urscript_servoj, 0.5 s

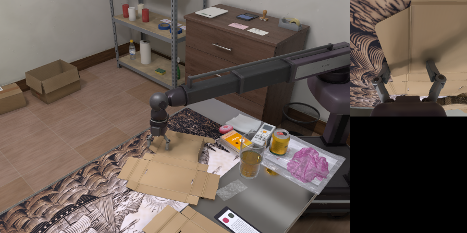R joints -25 238 221 10 -83 -51, 904 444 9, 4 21 -98, -97 24 1, 61. Torso joints 448. Camera 838 1414 844, 0 -82 -58, -100 0 0
servoj([-0.4440, 0.238, 0.221, 0.1778, -1.4442, -0.8980])
rq_move(32)
set_torso([0.448])

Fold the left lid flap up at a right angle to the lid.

servoj([-0.4598, 0.216, 0.200, 0.1189, -1.2631, -0.9187])
rq_move(68)
set_torso([0.446])
